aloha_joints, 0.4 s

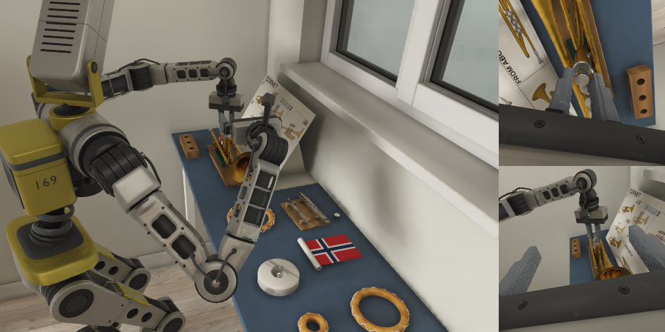R joints 19 47 18 123 -66 67 -29, 397 -206 348, 42 91 -7, 91 -42 2, 110. L joints 91 14 -82 61 -93 98 -96, 553 83 161, 0 0 -100, -61 79 0, 22. Torso joints 331. Base. Camera -200 -924 763, 56 65 -52, 77 -64 2
[1.589, 0.252, -1.435, 1.071, -1.623, 1.706, -1.672, 0.20, 0.328, 0.825, 0.310, 2.146, -1.150, 1.172, -0.506, 1.00, 0.331, 0.000, 0.000, 0.000]

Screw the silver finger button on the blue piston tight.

[1.584, 0.251, -1.424, 1.069, -1.630, 1.711, -0.737, 0.20, 0.328, 0.825, 0.310, 2.146, -1.150, 1.172, -0.506, 1.00, 0.331, 0.000, 0.000, 0.000]
